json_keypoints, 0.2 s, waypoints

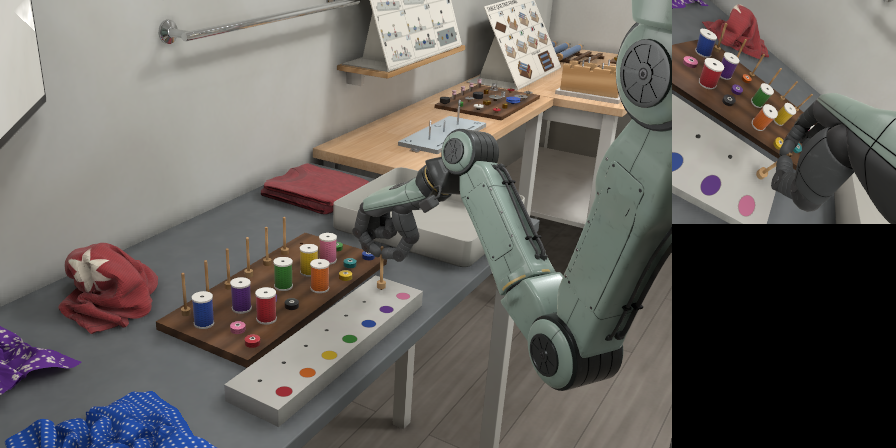R 588 43 91, 9 3 -100, 88 46 9, 0, tips 22 46 128, 25 64 131, 8 54 76, -14 51 67. Base. Camera -435 684 701, 80 -43 -41, -47 -88 1
{"arm": {"points": [576.9, 39.7, 210.8, 578.7, 38.3, 90.4, 596.4, 47.5, 92.2], "thumb": [22.3, 45.5, 128.1], "index": [25.2, 64.2, 130.6], "middle": [8.2, 53.7, 75.7], "ring": [-13.8, 51.2, 67.4]}, "base": [0.0, 0.0, 0.000]}

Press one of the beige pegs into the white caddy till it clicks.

{"arm": {"points": [577.3, 39.7, 200.3, 578.2, 38.2, 79.9, 596.3, 47.5, 81.7], "thumb": [26.2, 66.8, 115.8], "index": [29.7, 42.0, 114.6], "middle": [8.1, 53.7, 75.6], "ring": [-13.8, 51.2, 68.1]}, "base": [0.1, 0.0, 0.000]}
